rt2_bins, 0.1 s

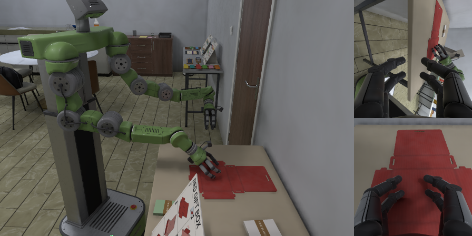R 692 15 29, 67 26 -69, 38 -93 1, 44, tips 18 -30 147, 18 30 147, -18 35 147, -18 -28 146. L 569 376 71, 29 -78 -56, 20 -52 83, 32, tips 18 24 147, 18 -24 146, -18 -24 146, -18 24 146. Base. Camera 892 -1009 773, -33 85 -42, 93 37 1

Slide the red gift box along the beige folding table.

0 124 138 128 128 128 128 164 128 128 128 128 128 128 128 128 128 128 127 128 128 127 128 128 128 128 190 128 128 128 128 128 128 128 128 128 128 128 128 128 128 128
